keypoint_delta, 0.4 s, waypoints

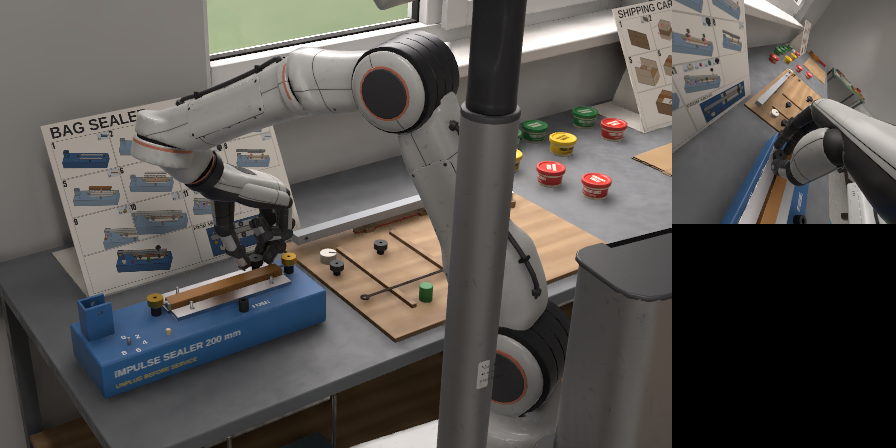R -126 787 1388, 7 100 4, 79 -8 61, 18, tips 22 47 177, 34 86 178, 9 85 178, -14 57 94, -30 56 84. Base. Camera 887, 0 47 88, 100 -1 0

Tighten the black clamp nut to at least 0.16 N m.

R501500498511499514483501493t503529490i498486495m500488494r500500496l501500497 B500500500
